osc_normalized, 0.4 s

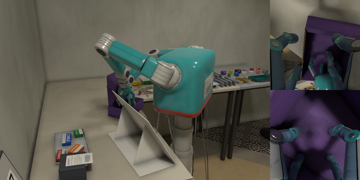R 435 -90 835, 0 1 -100, 3 100 1, 68, tips 0 -40 123, 39 0 123, 0 41 123, -39 0 123. L 375 36 935, 4 -21 -98, 58 80 -15, 80, tips 0 46 123, 46 0 123, 0 -47 123, -47 0 123. Base. Camera -364 1275 1538, 45 -83 -34, -88 -47 -1

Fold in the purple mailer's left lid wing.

[-0.101, 0.004, 0.406, 0.010, 0.002, 0.010, -0.28, 0.000, -0.042, 0.000, 0.032, 0.000, -0.006, 0.000, 0.033, -0.009, -0.010, 0.000, -0.009, -0.094, 0.363, 0.130, 0.321, 0.021, -0.259, -0.35, 0.000, 0.015, 0.001, 0.013, 0.000, 0.000, 0.000, -0.015, 0.001, -0.011, 0.000, -0.002, 0.000, 0.000, 0.000]
